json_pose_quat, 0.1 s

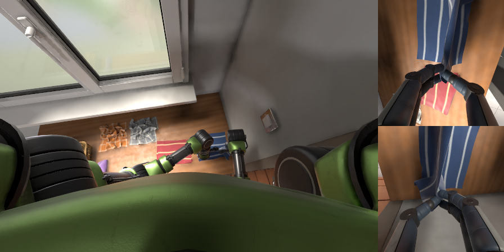R 286 -257 153, 27 -1 -96, 91 32 25, 0, tips 0 -9 146, 12 3 146, -12 2 147. L 268 -83 153, 26 -1 -96, -96 -13 -26, 0, tips 0 10 145, 12 -3 147, -12 -2 146. Base. Head 0 69. Camera 87 -1 1054, 36 0 -93, 0 -100 0
{"right": {"position": [0.286, -0.257, 0.153], "rotation": [0.116, 0.577, 0.805, 0.075], "gripper": 0.000, "thumb": [0.000, -0.009, 0.146], "index": [0.012, 0.003, 0.146], "middle": [-0.012, 0.002, 0.147]}, "left": {"position": [0.268, -0.083, 0.153], "rotation": [0.085, -0.745, 0.654, -0.103], "gripper": 0.000, "thumb": [0.000, 0.010, 0.145], "index": [0.012, -0.003, 0.147], "middle": [-0.012, -0.002, 0.146]}, "base": [0.000, 0.000, 0.000], "head": [-0.001, 1.200]}

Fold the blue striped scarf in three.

{"right": {"position": [0.306, -0.254, 0.133], "rotation": [0.108, 0.581, 0.804, 0.064], "thumb": [0.000, 0.014, 0.133], "index": [0.012, -0.011, 0.139], "middle": [-0.012, -0.015, 0.138]}, "left": {"position": [0.287, -0.079, 0.134], "rotation": [0.073, -0.744, 0.658, -0.096], "gripper": 0.001, "thumb": [0.000, -0.011, 0.134], "index": [0.012, 0.016, 0.137], "middle": [-0.012, 0.013, 0.139]}}
